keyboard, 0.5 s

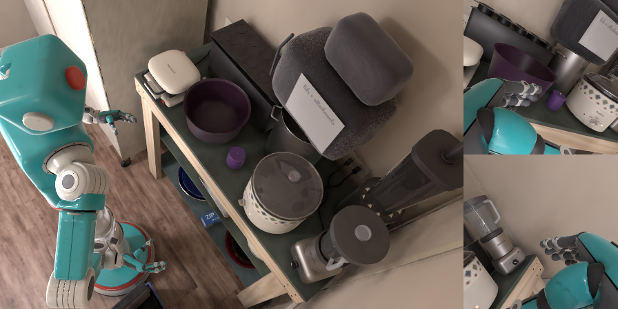R -48 990 209, 83 8 56, 56 -10 -82, 63, tips 10 -8 81, 14 69 82, 3 70 83, -8 70 80, -19 69 68. L -193 996 611, 75 7 -66, -66 1 -75, 63, tips 10 8 81, 14 -69 82, 3 -70 83, -8 -70 80, -19 -69 68. Camera 1176, 14 87 47, 99 -16 0

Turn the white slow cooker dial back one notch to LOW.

R> f43 w1 L> f43
